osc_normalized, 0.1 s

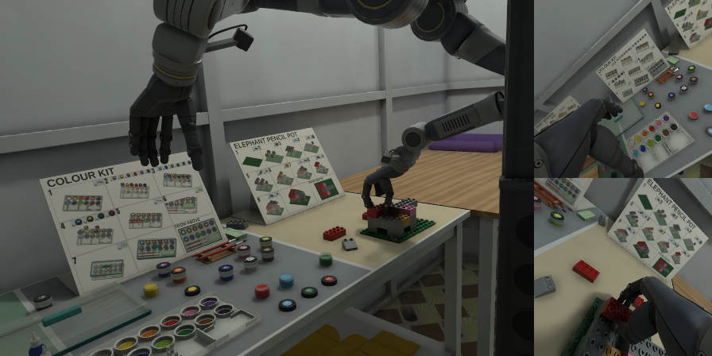R 247 -243 70, 2 1 -100, 95 -31 1, 25, tips 15 27 124, 24 67 125, 6 67 124, -10 43 56, -22 42 51. L 362 401 330, 0 0 -100, -95 30 0, 96, tips 15 12 123, 21 -106 124, 4 -106 125, -13 -107 122, -28 -104 102. Base. Camera -95 856 422, 53 -82 -21, -85 -52 -9

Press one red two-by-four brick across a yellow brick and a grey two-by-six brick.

[0.001, -0.001, 0.008, 0.000, 0.000, 0.000, 0.78, -0.004, -0.028, 0.016, 0.000, 0.013, 0.006, 0.002, 0.012, 0.006, 0.000, 0.000, 0.000, 0.000, 0.000, 0.000, 0.002, -0.001, 0.000, 0.000, 0.000, 0.000, -1.00, 0.000, 0.000, 0.000, 0.000, 0.000, 0.000, 0.000, 0.000, 0.000, 0.000, 0.000, 0.000, 0.000, 0.000, 0.000, 0.000, 0.000, 0.000]
